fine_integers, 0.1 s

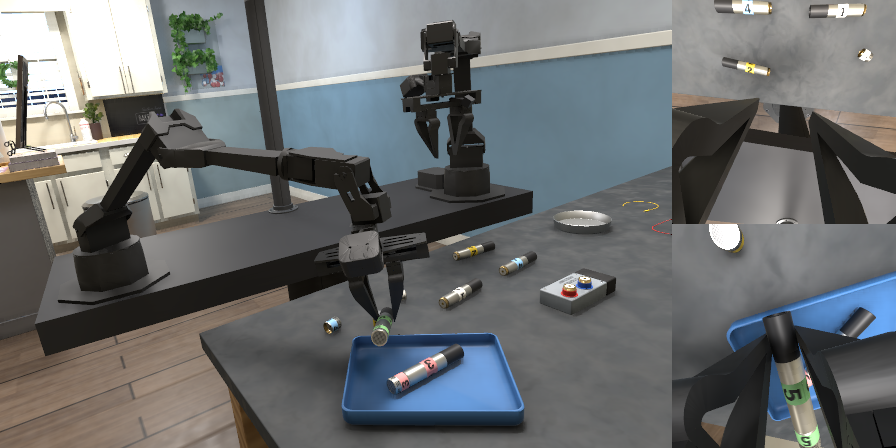R 560 -135 60, 12 8 -99, 56 82 14, 19. L 374 132 236, 0 0 -100, -6 -100 0, 41. Camera 1051 -428 370, -87 41 -29, 45 89 -10
56020,-13510,6050,9094,29058,1762,1906,37415,13242,23556,31365,-890,61,4097

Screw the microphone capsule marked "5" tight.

57586,-15337,4626,10761,29704,4024,906,37412,13243,23554,31365,-891,60,4071
